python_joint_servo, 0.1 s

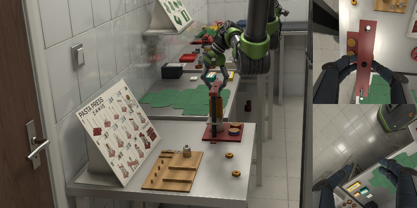R joints 88 9 117 -20 -91 -154, 62 -678 1110, 0 0 -100, 51 86 0, 64, tips 0 -41 145, 12 40 147, -12 40 147. L joints -73 13 90 -39 -94 -115, 286 -199 987, -2 11 -99, 100 0 -2, 25, tips 0 20 144, 12 -22 146, -12 -22 146. Torso joints 787. Base. Camera 37 1556 1522, 26 -91 -32, -96 -26 -7
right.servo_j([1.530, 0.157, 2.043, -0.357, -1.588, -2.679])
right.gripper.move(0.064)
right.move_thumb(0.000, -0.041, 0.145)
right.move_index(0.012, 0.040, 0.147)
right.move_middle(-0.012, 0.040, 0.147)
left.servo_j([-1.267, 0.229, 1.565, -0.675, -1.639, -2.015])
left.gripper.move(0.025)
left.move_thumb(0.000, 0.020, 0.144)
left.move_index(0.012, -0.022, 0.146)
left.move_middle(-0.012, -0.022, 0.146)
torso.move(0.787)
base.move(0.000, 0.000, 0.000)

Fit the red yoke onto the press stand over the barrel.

right.move_thumb(0.000, -0.041, 0.146)
left.gripper.move(0.011)
left.move_thumb(0.000, -0.009, 0.130)
left.move_index(0.012, 0.005, 0.134)
left.move_middle(-0.012, 0.005, 0.134)
